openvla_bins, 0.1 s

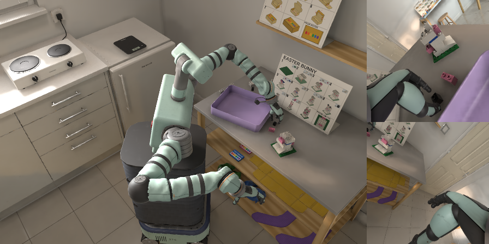R 248 307 1226, 5 72 70, 100 -9 2, 81, tips 13 -10 103, 18 89 104, 3 90 105. L 517 -6 1788, 4 71 70, -70 -47 53, 17, tips 13 -19 105, 13 -59 105, 5 -36 62. Base. Camera 1298, -5 -72 -70

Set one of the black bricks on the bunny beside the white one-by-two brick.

128 128 128 128 128 128 255 128 128 128 128 128 128 128 128 128 128 130 130 128 128 128 30 128 127 128 128 129 128 128 128 128 128 128 128
